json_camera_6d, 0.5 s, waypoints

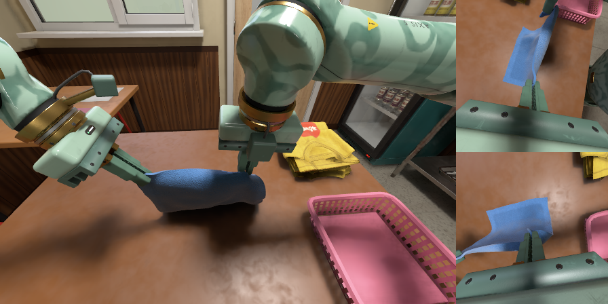R 33 29 319, -10 65 76, 99 4 10, 4. L -153 44 303, 51 59 63, 13 67 -73, 4. Base. Head -6 40. Camera 392, 0 -77 -64
{"right": {"position": [0.033, 0.029, 0.319], "rotation": [-0.031, -0.763, 0.646, 0.994, 0.044, 0.100], "gripper": 0.004}, "left": {"position": [-0.153, 0.044, 0.303], "rotation": [0.850, -0.456, -0.264, 0.130, 0.668, -0.733], "gripper": 0.004}, "base": [0.000, 0.000, 0.000], "head": [-0.100, 0.699]}

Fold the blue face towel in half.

{"right": {"position": [0.037, 0.079, 0.312], "rotation": [-0.040, -0.747, 0.663, 0.994, 0.037, 0.102], "gripper": 0.006}, "left": {"position": [-0.149, 0.094, 0.296], "rotation": [0.855, -0.448, -0.260, 0.119, 0.659, -0.743], "gripper": 0.001}, "base": [0.000, 0.000, 0.000], "head": [-0.101, 0.699]}
